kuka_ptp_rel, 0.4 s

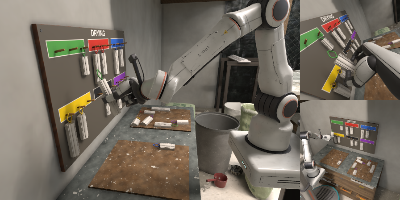R joints -25 16 111 115 -75 38, 731 46 1156, 91 -10 -40, -11 -99 -1, 26, tips 23 34 155, 24 98 156, 9 64 89, -14 60 80, -31 60 72. Torso joints 537. Base. Camera 490 741 1382, 9 -94 -32, -100 -9 -1

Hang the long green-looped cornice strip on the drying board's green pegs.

PTP_REL {A1 -1.41, A2 7.32, A3 -11.22, A4 -6.44, A5 -6.89, A6 11.26}
GRIP(10.4)
